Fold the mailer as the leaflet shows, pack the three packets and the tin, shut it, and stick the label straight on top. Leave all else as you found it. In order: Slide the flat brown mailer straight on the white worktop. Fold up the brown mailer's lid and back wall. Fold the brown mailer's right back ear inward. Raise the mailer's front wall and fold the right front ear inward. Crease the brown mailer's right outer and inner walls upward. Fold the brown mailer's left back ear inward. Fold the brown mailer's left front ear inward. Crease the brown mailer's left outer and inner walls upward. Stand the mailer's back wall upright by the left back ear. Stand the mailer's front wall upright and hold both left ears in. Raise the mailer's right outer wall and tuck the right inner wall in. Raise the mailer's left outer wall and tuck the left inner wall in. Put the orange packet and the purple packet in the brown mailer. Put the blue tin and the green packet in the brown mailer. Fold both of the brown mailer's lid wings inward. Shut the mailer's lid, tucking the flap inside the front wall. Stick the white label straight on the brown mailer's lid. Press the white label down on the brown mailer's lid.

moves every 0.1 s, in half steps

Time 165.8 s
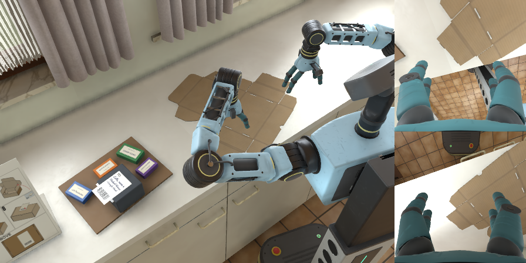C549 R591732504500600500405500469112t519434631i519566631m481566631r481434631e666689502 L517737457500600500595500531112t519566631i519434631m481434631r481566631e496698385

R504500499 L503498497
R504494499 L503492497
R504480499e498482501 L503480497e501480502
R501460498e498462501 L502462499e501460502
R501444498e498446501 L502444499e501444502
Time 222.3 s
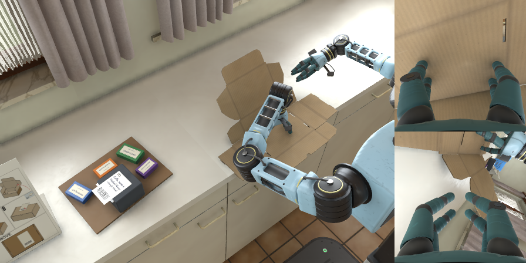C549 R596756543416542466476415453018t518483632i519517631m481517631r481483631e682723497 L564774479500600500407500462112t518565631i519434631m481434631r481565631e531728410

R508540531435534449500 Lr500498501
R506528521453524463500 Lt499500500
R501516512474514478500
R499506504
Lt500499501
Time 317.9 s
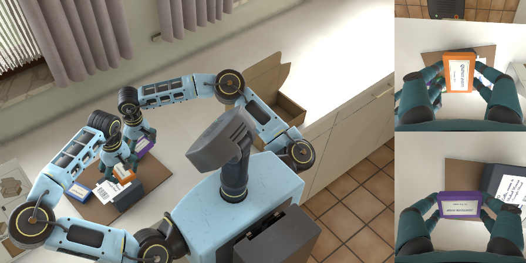C549 R440740441499600500436500423069t519456631i519542631m481542631r481457631e517679444 L431728406500600500420500440046t519529631i519467631m481467631r481530631e403674335

hold
hold
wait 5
R506498498
hold
hold
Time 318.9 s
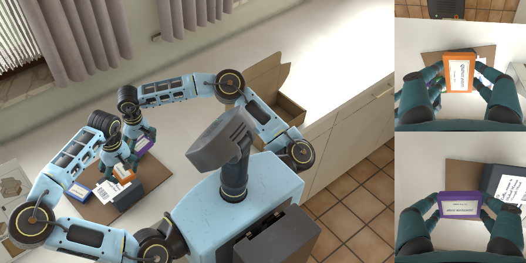C549 R440739441500600500436500423069t519456631i519542631m481542631r481457631e517679444 L431728406500600500420500440046t519529631i519467631m481467631r481530631e403674335

R504498499
hold
R509498502500496500500e502496499
R541492508500476500500e534484520
R581484518500452500500e571474542
R612478525500434500500
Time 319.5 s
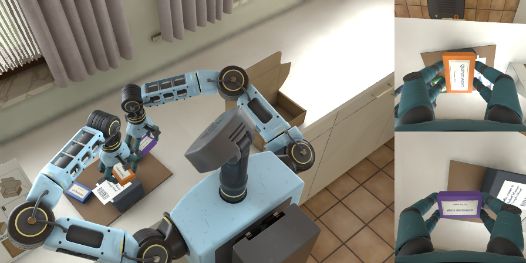C549 R445738442500600500445500417069t519456631i519542631m481542631r481457631e522676447 L430728406500600500420500440046t519529631i519467631m481467631r481530631e403674335

R625474529500426500500
R627474529499422498500
R627474529499420498500
R625476527499420498500
R627474527499420498500
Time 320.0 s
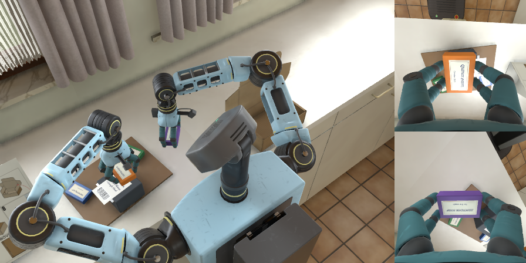C549 R470734448499600500495500400069t519456631i519542631m481542631r481457631e546674457 L431728406500600500420500440046t519529631i519467631m481467631r481530631e403674335

R627476529499420498500
R629476528501420498500
R627476529501420498500
R621476527501424496500
R587482519501446496500
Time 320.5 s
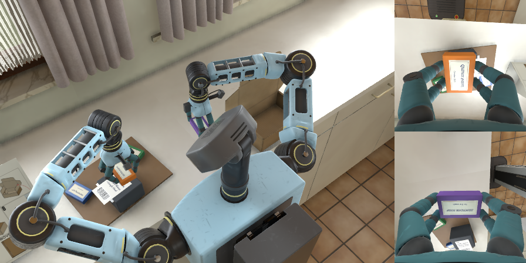C549 R495729454498600500548501413069t519456631i519542631m481542631r481457631e572679461 L431728406500600500420500440046t519529631i519467631m481467631r481530631e403674335

R550490510499470496500
hold
R506498500499496498500
hold
hold
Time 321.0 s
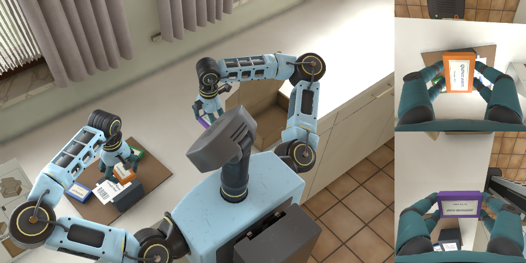C549 R501728455500600500560500420069t519456631i519542631m481542631r481457631e577681460 L431728406500600500420500440046t519529631i519467631m481467631r481530631e403674335

B496500500
B483500500
B468500501
B459499501
L509492485502500501500 B458499501
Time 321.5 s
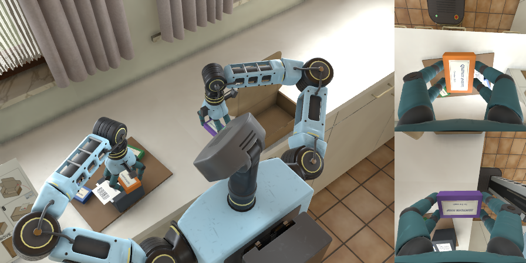C549 R507728446500600500560500420069t519456631i519542631m481542631r481457631e584681450 L437728396500600500420500440046t519529631i519467631m481467631r481530631e410674324

L503498497 B466500500
B482500500
B496497500
L489506515 B501489500
B501479500
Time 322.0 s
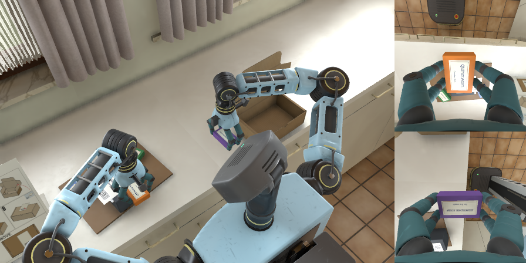C549 R513728439500600500560500420069t519456631i519542631m481542631r481457631e590681444 L443728390500600500420500440046t519529631i519467631m481467631r481530631e417674319

B501470500
B501462500
B500454500
B500447500
B501442501
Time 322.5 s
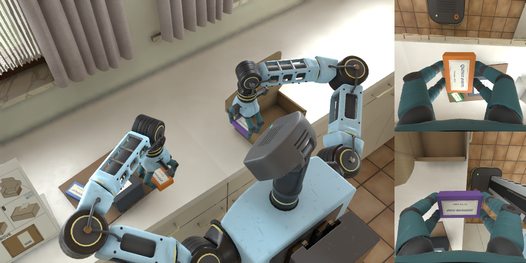C549 R533728451500600500560500420069t519456631i519542631m481542631r481457631e609681457 L463728402500600500420500440046t519529631i519467631m481467631r481530631e435674331

R501500502 B501439501
B501437500
B501436500
B500436500
B500439500
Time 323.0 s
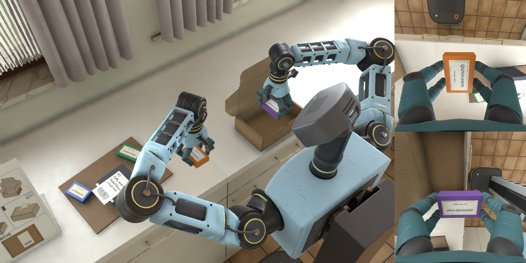C549 R561728472500600500560500420069t519456631i519542631m481542631r481457631e637681477 L491728422500600500420500440046t519529631i519467631m481467631r481530631e463674351

B501443500
Lt500486497m500526492r500477494 B501448501
B501454501
B500462500
B500470500
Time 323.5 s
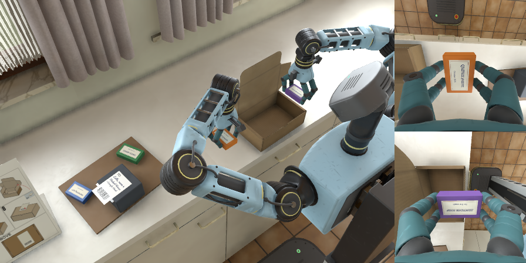C549 R583728488500600500560500420069t519456631i519542631m481542631r481457631e659681493 L514728438500600500420500440046t519530631i519467631m481468631r481530631e485674366

B500479500
B500489500
hold
hold
hold
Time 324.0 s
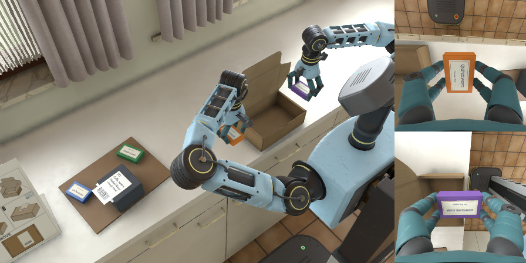C549 R587728491500600500560500420069t519456631i519542631m481542631r481457631e663681496 L518728441500600500420500440046t519530631i519467631m481468631r481530631e490674370

hold
hold
R477534508
R446568516
R423594522500502500500
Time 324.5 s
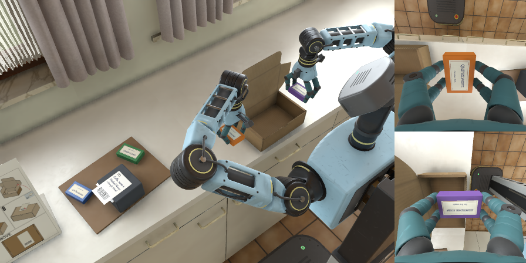C549 R584732492500600500560500420069t519456631i519542631m481542631r481457631e660682497 L518728441500600500420500440046t519530631i519467631m481468631r481530631e490674370

R418606525
R434618525
R458628523
R479636516e464546513
R494634508
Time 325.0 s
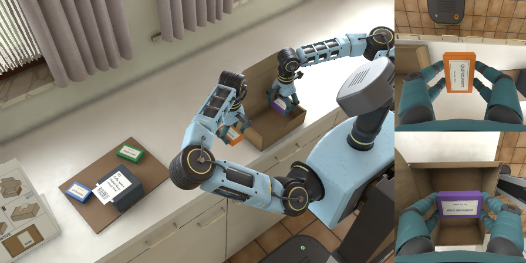C549 R572756497501600499559499419069t519456631i519542631m481542631r481457631e647689501 L518728441500600500420500440046t519530631i519467631m481468631r481530631e490674370

R501614502
R501586498
R501552498
hold
hold
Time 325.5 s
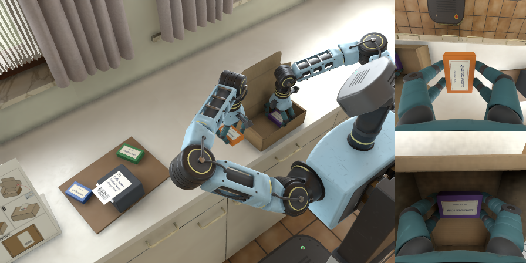C549 R571773498500600500559500420069t519456631i519542631m481542631r481457631e645696502 L518728441500600500420500440046t519530631i519467631m481468631r481530631e490674370

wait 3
Rt500508500i500488499m500487499r500513499
Rt500499500i500499500m500499500r500499500
Rt500498500i500502500m500502500r500498500
Rt500496500i500504500m500504500r500496500
Rt500496500i500504500m500504500r500497500
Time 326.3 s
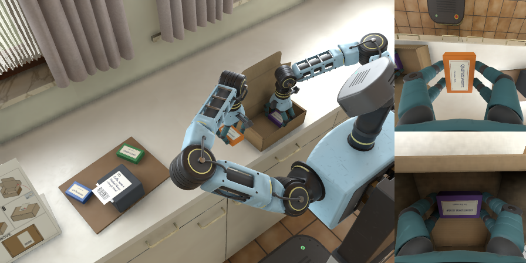C549 R571773497500600500559500420076t519453631i519545631m481545631r481453631e645696502 L518728441500600500420500440046t519530631i519467631m481468631r481530631e490674370

Rt500497500
Rt500499500i500503500m500503500
hold
R501490498
R501476498
R502454499
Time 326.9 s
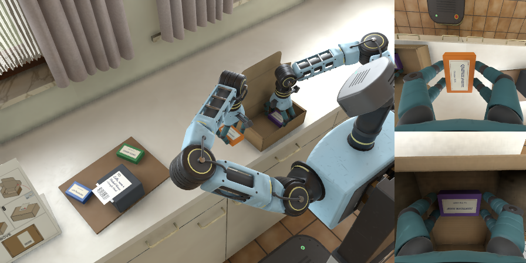C549 R571771497500600500559500419081t519451631i519548631m481548631r481452631e645695502 L518728441500600500420500440046t519530631i519467631m481468631r481530631e490674370

R502432499
R502414499
R501402498
R501414498
R501444498
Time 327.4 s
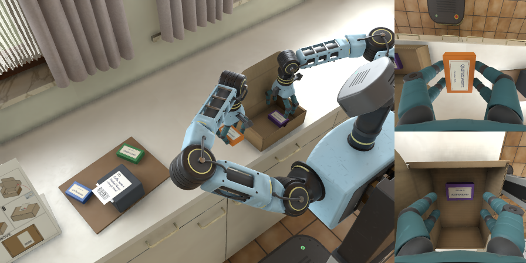C549 R571755497499600500559500419081t519451631i519548631m481548631r481452631e648689501 L518728441500600500420500440046t519530631i519467631m481468631r481530631e490674370

hold
hold
R502498499
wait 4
R499500498
hold
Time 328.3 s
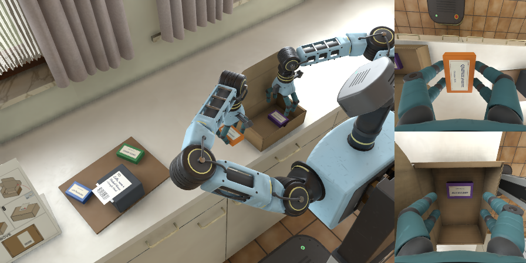C549 R571753498500600500559500419081t519451631i519548631m481548631r481452631e648688501 L518728441500600500420500440046t519530631i519467631m481468631r481530631e490674370

hold
hold
hold
R525460493
R545426488501504502500e545470488
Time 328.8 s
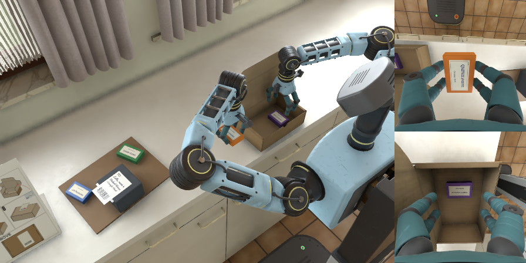C549 R573750497500600500559500419081t519451631i519548631m481548631r481452631e648688501 L518728441500600500420500440046t519530631i519467631m481468631r481530631e490674370

R550420485502528506500
R544438485501558510500
R535456485501580512500
R531464486502590514500 L505502505
R529468486502592516500 L529512532
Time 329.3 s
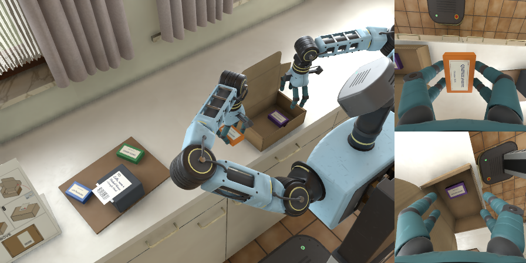C549 R580739494492600504519505402081t519451631i519548631m481548631r481452631e660683498 L518728442500600500420500440046t519530631i519467631m481468631r481530631e490674370

R529468486502592516500 L557526562
R530470488500592516500e541488483 L580536585
R530470488500594516500e537484482 L591540596
R528470489500594516500e532484481 L594542600
R527468485502594516500 L594542600
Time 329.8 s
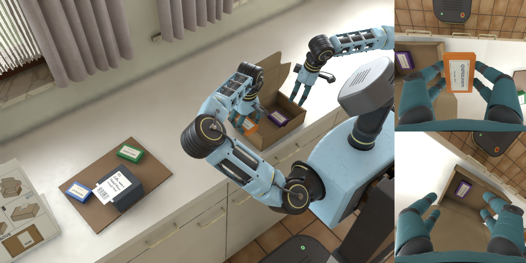C549 R586732493485598513454504411081t519451631i519548631m481548631r481452631e669681494 L534735459499600499420499440046t519530631i519467631m481468631r481530631e497671390

R525468485502594516500 L594542598
R525470485502588516500 L594542598504502499500
R518480489501564512500 L592544598
L584552594
L555576575
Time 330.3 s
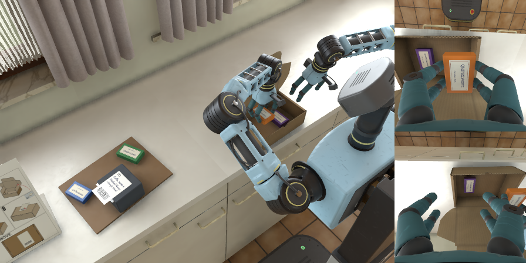C549 R590728491485597521419500442081t519451631i519548631m481548631r481452631e673679492 L552745479500600499420499440046t519530631i519467631m481468631r481530631e511675414

L521604550
L500624525
L494632508
L496612499
L499586496
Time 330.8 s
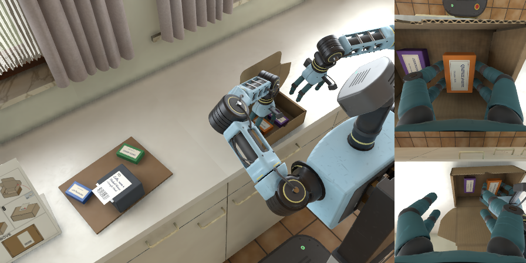C549 R589728491485597521418500443081t519451631i519548631m481548631r481452631e673679492 L553768484500600500420500440046t519530631i519467631m481468631r481530631e515686423

L501550498
hold
R499498496
hold
hold
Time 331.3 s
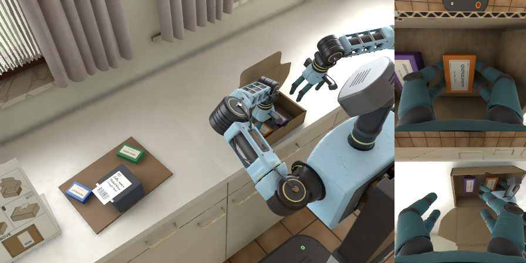C549 R590728491485597521418500443081t519451631i519548631m481548631r481452631e673679492 L553773484500600500420500440046t519530631i519467631m481468631r481530631e515689424

hold
hold
hold
R498498494 L499500496
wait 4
Lt500493499i500512498m500513497r500488498
Lt500499500i500499500m500499500r500499500
Lt500502500i500498500m500498500r500502500
Lt500504500i500496500m500496500r500504500
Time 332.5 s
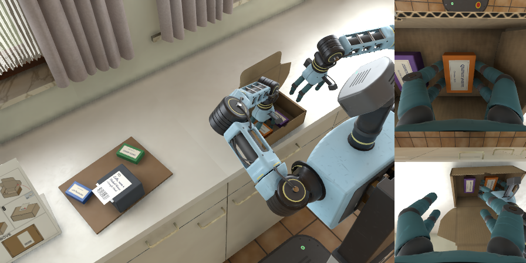C549 R589728491485597521418500443081t519451631i519548631m481548631r481452631e673678492 L553773484500600500420500440049t519531631i519465631m481466631r481531631e515689424

L499500496t500504500i500497500m500497500r500504500
hold
Lt500503500i500501500m500499500r500503500
Li500501500
L499490498m500501500
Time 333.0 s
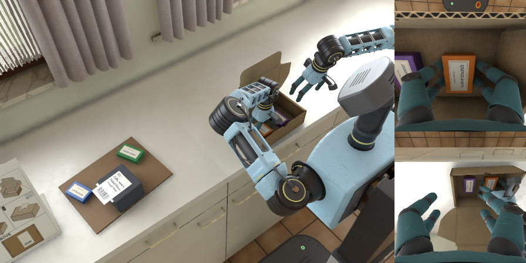C549 R589728491485597521418500443081t519451631i519548631m481548631r481452631e673678492 L553773484500600500420500440056t519536631i519464631m481463631r481536631e515689424

L499474498
L499452498
L499430496
L499412496
L501404496
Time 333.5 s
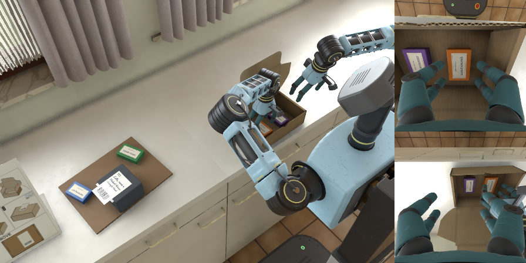C549 R589728491485597521418500442081t519451631i519548631m481548631r481452631e673678492 L553761484500600501420500441056t519536631i519464631m481464631r481536631e514684422

L499416498
L499444498
hold
hold
hold
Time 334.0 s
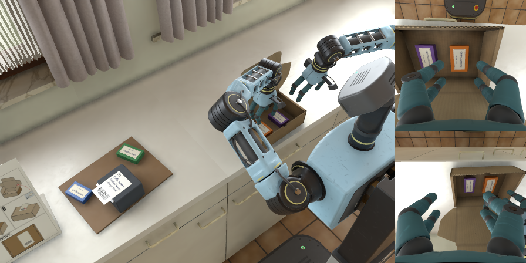C549 R589728491485597521418500443081t519451631i519548631m481548631r481452631e673678492 L552753484500600500420500440056t519536631i519464631m481464631r481536631e515680420

L501500496
L500494492
L500466475
L496434453e484456463
R499498496 L476424432505500503500
L456434416508500506500
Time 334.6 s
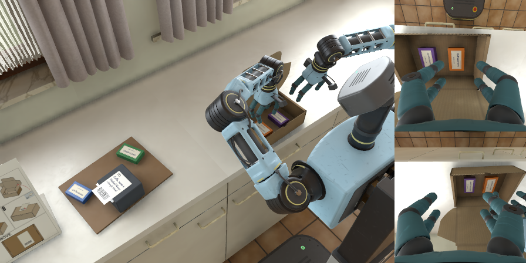C549 R590728491485597521418500442081t519451631i519548631m481548631r481452631e673678492 L552745479499600501420500441056t519536631i519464631m481464631r481536631e512674414

L435448407511502510500
L424456406513502509500
L420460405513502511500
L417462404513502511500
L419462403513502511500
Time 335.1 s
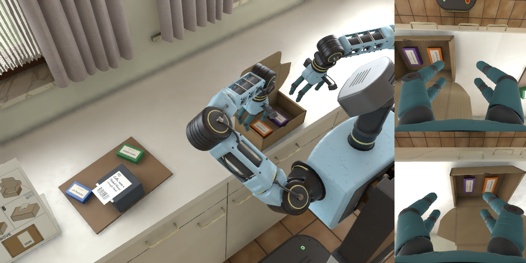C549 R589728491485597521418499442081t519451631i519548631m481548631r481452631e673678492 L537736461493599511419501442056t519536631i519464631m481464631r481536631e499668392

L419462403513502511500
L419462403511500512500
L423464409511500512500
L445474432
L469486461503500505500
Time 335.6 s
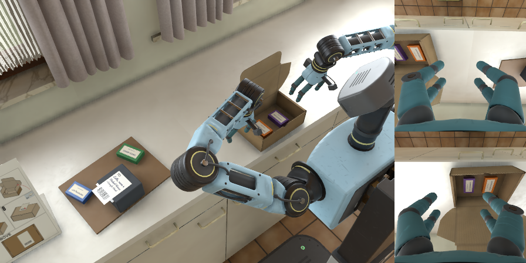C549 R589728490485597521418500442081t519451631i519548631m481548631r481452631e673678492 L521728443487597521418501443056t519536631i519464631m481464631r481536631e491673365

hold
hold
hold
hold
B500502500
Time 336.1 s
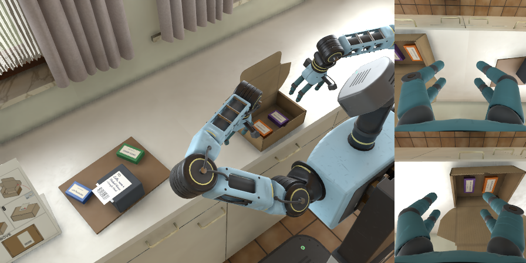C549 R589728491485597521418500443081t519451631i519548631m481548631r481452631e673678492 L520728442485597521418500443056t519536631i519464631m481464631r481536631e490674363

B500508500
B500517500
B500525500
B500533500
B500541500
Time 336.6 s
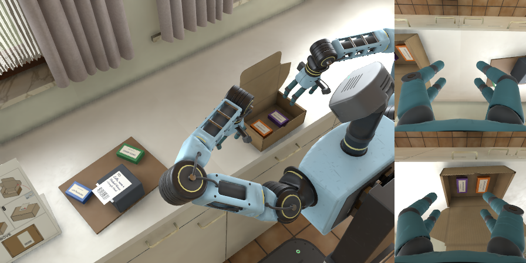C549 R581728485485597521418499442081t519451631i519548631m481548631r481452631e664678486 L511728436485597521418500442056t519536631i519464631m481464631r481536631e482674357

B500548500
B500554500
B499558499
B499562499
B500564500
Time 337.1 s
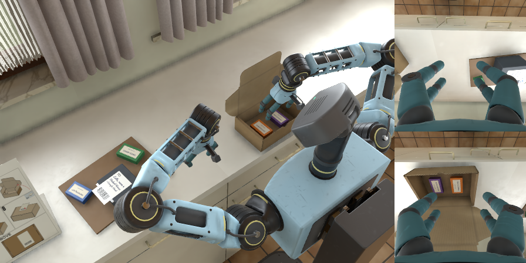C549 R556728467485597521418500443081t519451631i519548631m481548631r481452631e640678468 L486728419485597521418500443056t519536631i519464631m481464631r481536631e457674340

B500565500
B500566500
B500565500
B500562500
B499559500
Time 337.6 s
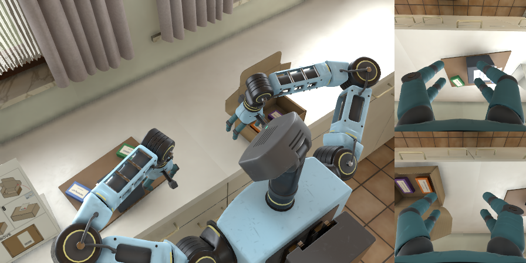C549 R526728447485597521418500443081t519451631i519548631m481548631r481452631e610678448 L456728398486597521418500443056t519536631i519464631m481464631r481536631e428674320

B499554499
B500548499
B500542500
B500535500
B500527500
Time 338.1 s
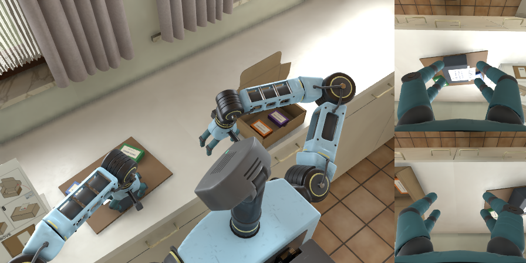C549 R506728432485597521418500443081t519451631i519548631m481548631r481452631e590678434 L436728384486597521418500443056t519536631i519464631m481464631r481536631e407674306

B500519500
B500510500
B504503500
B514500500
B527499500
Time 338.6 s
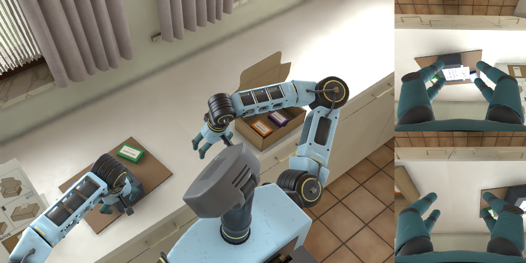C549 R501727431485597521418500443081t519451631i519548631m481548631r481452631e584678433 L431727382485596522418500443056t519536631i519464631m481464631r481536631e401674305

B537499500
B540500499
B535501499
B525500500
hold
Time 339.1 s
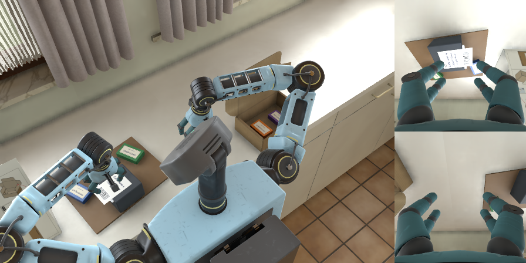C549 R489729448486597520418500443081t519451631i519548631m481548631r481452631e574678448 L419729400486597521418500443056t519536631i519464631m481464631r481536631e391674320

hold
hold
hold
hold
hold
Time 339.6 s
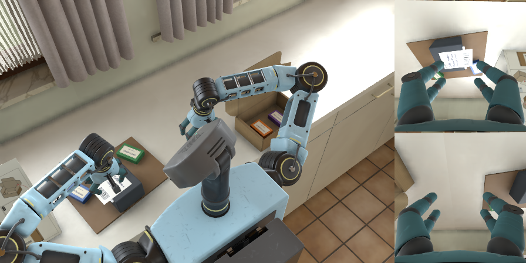C549 R490728447485597521418500443081t519451631i519548631m481548631r481452631e574678448 L420728398485597521418500443056t519536631i519464631m481464631r481536631e391674320

hold
hold
hold
hold
hold
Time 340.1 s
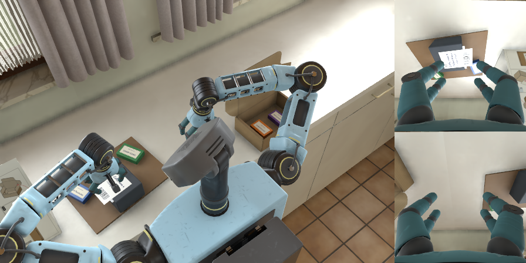C549 R490728447485597521418500443081t519451631i519548631m481548631r481452631e574678448 L420728398485597521418500443056t519536631i519464631m481464631r481536631e391674320

hold
hold
hold
L464512513495488495500t500508500i500493500m500492500r500508500
L425528530491476490500
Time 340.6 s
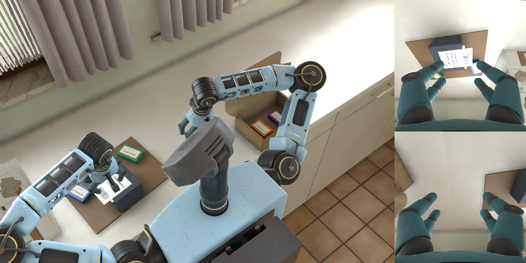C549 R490728447485597521418500443081t519451631i519548631m481548631r481452631e574678448 L419728399486597521419500442059t519538631i519463631m481463631r481537631e390674320

L394540544486466485500t500506500
L380546548485462483500m500497500
L378546548485462483500i500498500r500501500
L378546546486462485500
L380546546486462487500e499516568
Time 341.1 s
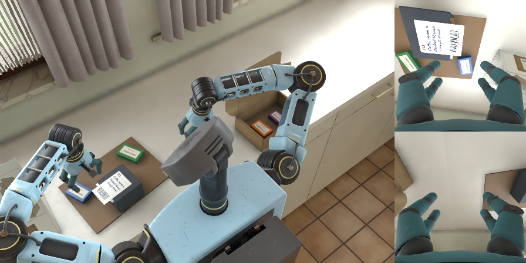C549 R490728447485597521418500443081t519451631i519548631m481548631r481452631e574678448 L396737409495600507436502424071t519543631i519457631m481456631r481544631e388679329

L385544544486462487500
L417532532492472492500
L453518518
L483506505500494500500
hold
